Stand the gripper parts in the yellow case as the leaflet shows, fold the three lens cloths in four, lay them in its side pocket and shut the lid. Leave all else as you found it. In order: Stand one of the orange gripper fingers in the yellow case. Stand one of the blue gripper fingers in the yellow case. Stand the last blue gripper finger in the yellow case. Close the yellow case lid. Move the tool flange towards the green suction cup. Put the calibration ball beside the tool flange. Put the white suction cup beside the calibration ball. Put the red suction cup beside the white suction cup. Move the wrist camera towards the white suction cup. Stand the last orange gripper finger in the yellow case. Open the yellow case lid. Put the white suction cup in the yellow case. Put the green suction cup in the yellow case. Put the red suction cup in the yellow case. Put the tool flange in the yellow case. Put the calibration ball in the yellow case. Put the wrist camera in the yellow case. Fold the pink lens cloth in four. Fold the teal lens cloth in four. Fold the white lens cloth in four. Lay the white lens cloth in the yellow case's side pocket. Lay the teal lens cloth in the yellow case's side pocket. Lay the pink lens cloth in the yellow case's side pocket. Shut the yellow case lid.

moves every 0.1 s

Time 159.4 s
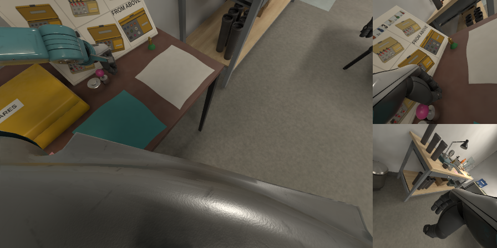C569 R627568340500600500511500599040t515519624i521574625m504574625e630527244 L430605345500600500514500401000t515459624i522449625m504450625e375533283 E514569

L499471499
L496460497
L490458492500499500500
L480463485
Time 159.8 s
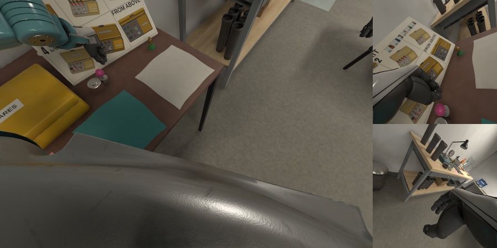C569 R627568340500600500511500599040t515519624i521574625m504574625e630527244 L427589343500600500514500401000t515459624i522449625m504450625e372531277 E514569

L471469479500498500500
L467472477500498500500
L465476478500498500500t500499499i500501500m500499500
L462481480499498500500t500508500i500492501m500490501e495515454
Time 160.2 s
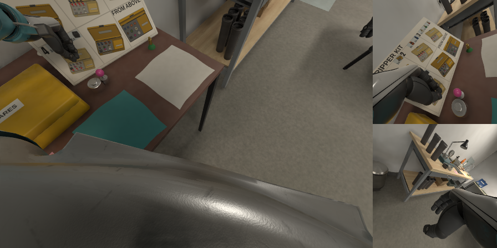C569 R627568340500600500511500599040t515519624i521574625m504574625e630527244 L412578333500600500517500402000t515459624i522448626m504450625e367534257 E514569

L458485483499498500500t500518500i500483501m500484501e498516458
L455490488500498500500t501520501i499479500m500482500e501513462
L453494490i499484499m500484499e503510467
L452495491500499501500t500507500e504508473
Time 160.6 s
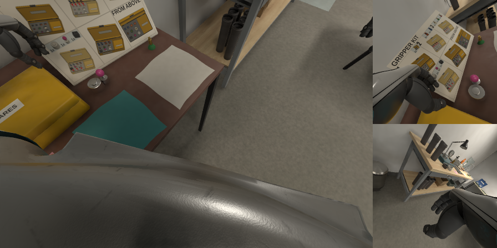C569 R627568340500600500511500599040t515519624i521574625m504574625e630527244 L393574328501600500519500402036t515479625i521427625m504428625e367540240 E514569

L452496493500498501500m500495500e504508478
L452496494
L452498498
L453501506501500500500
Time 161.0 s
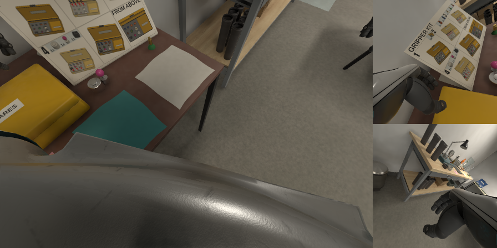C569 R627568340500600500511500599040t515519624i521574625m504574625e630527244 L372573326500600500521500402040t515480624i521426625m504426625e368542232 E514569

L455503516502501501500e499502508
L458506523503503501500
L461507527503503501500
L462508529503503501500
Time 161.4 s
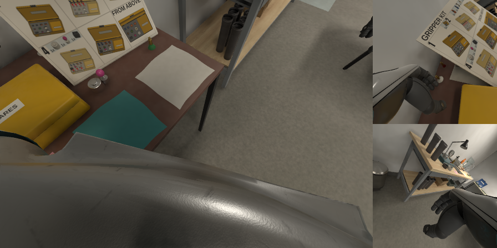C569 R628568340500600500511500599040t515519624i521574625m504574625e630527244 L355575336500600504517504402040t515481624i521426625m504426625e367542239 E514569

L464509532504503502500
L468511535505504502500
L477513538504505502500
L490516542504506502500
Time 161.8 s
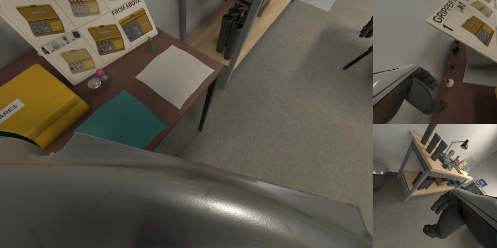C569 R628568340500600500511500599040t515519624i521574625m504574625e630527244 L343580351499600509510509401040t515481624i521426625m504425625e367538253 E514569

L500517545505508502500
L505518545505508502500
L506518542504507503500
L505520537504506503500
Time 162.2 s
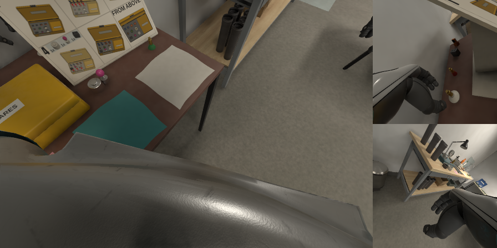C569 R628568340500600500511500599040t515519624i521574625m504574625e630527244 L344588369498599515498515401040t515481624i521426625m504425625e370532272 E514569

L504521528503504502500
L502521517
L501517508
hold
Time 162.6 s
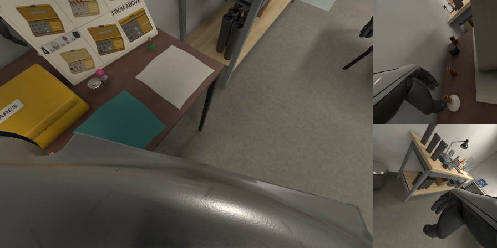C569 R627568340500600500511500599040t515519624i521574625m504574625e630527244 L345596376497598517496517402040t515481624i521426625m504425625e376532284 E514569

hold
L501500500
hold
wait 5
L500509499e500508500
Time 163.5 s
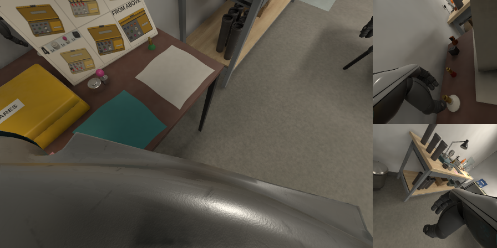C569 R628568340500600500511500599040t515519624i521574625m504574625e630527244 L345596376497598517496517402040t515481624i521426625m504425625e376533284 E514569

L501518499
L500523499
L502520500
L501513499
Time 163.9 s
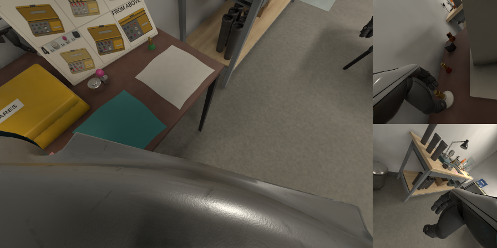C569 R627568340500600500511500599040t515519624i521574625m504574625e630527244 L345604375497598517496517402040t515481624i521426625m504425625e377537286 E514569

hold
hold
hold
Lt500494500i500504500m500505500
hold
